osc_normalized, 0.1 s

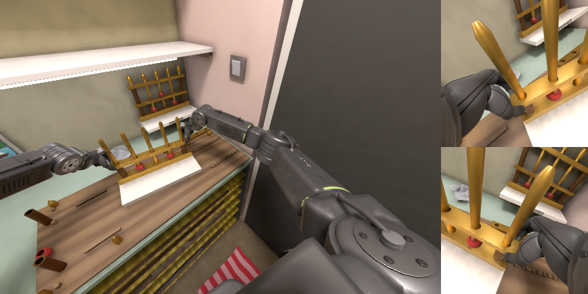R 703 -140 138, -2 31 -95, 100 8 1, 28, tips 12 20 104, 20 60 105, 5 60 105, -9 36 47, -18 36 43. L 677 164 139, 4 -30 -95, -100 -8 -1, 27, tips 13 -20 104, 20 -60 105, 6 -60 105, -9 -36 47, -18 -35 43. Base. Camera 130 -38 591, 66 -34 -67, -46 -89 0

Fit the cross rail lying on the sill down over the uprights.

[0.000, 0.000, 0.000, 0.000, 0.000, 0.000, 0.26, 0.000, 0.000, 0.000, -0.001, 0.011, 0.001, 0.000, 0.011, 0.001, 0.000, 0.000, 0.000, 0.000, 0.000, 0.000, 0.000, 0.000, 0.000, 0.000, 0.000, 0.000, 0.27, 0.003, 0.007, 0.001, 0.001, -0.011, 0.000, 0.000, -0.010, 0.000, 0.000, 0.000, 0.000, 0.000, 0.000, 0.000, 0.000, 0.000, 0.000]
